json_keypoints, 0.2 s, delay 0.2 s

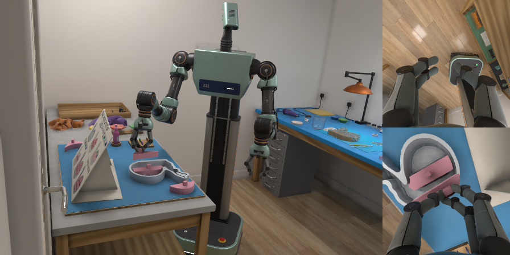R 567 -254 124, 21 1 -98, 26 -96 5, 0, tips 0 -10 144, 12 16 147, -12 -4 141. L 443 281 55, 0 0 -100, 0 -100 0, 30, tips 0 24 146, 12 -23 147, -12 -23 147. Base. Camera 1942 367 691, -92 -26 -29, -29 95 8
{"right": {"points": [541.9, -254.8, 241.7, 564.1, -243.9, 123.9, 569.3, -263.2, 124.8], "thumb": [0.0, -10.5, 144.2], "index": [11.5, 16.1, 146.9], "middle": [-11.5, -3.9, 140.8]}, "left": {"points": [443.6, 281.3, 175.2, 443.4, 256.2, 55.2, 443.4, 306.3, 55.2], "thumb": [0.0, 24.3, 145.7], "index": [11.5, -22.9, 146.8], "middle": [-11.5, -22.9, 146.8]}, "base": [0.0, 0.0, 0.000]}

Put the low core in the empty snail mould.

{"right": {"points": [544.0, -249.4, 225.2, 566.3, -237.3, 107.4, 571.4, -256.6, 108.1], "thumb": [0.0, 8.5, 135.2], "index": [11.5, -10.9, 133.9], "middle": [-11.5, -9.2, 137.4]}, "left": {"points": [443.4, 280.9, 175.3, 443.3, 256.1, 55.3, 443.3, 305.7, 55.3], "thumb": [0.0, 24.9, 146.2], "index": [11.5, -22.6, 147.0], "middle": [-11.5, -22.6, 147.0]}}
